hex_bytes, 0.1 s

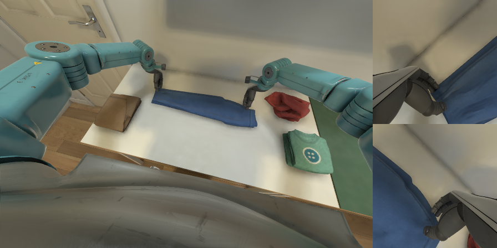R 316 530 394, -12 88 -45, 23 47 85, 37, tips 15 21 124, 21 73 125, 4 73 125. L -159 527 517, -5 93 -37, -13 -37 -92, 37, tips 15 -21 125, 21 -73 126, 4 -73 125. Base. Head 12 62. Camera 570, 0 88 47, 100 0 0

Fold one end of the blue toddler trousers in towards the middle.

8008117F97DD7FF8029DB8008008008008008008008008007FF7EE7FD8227FF7FD9F2800800800800800800800800800800800800800800
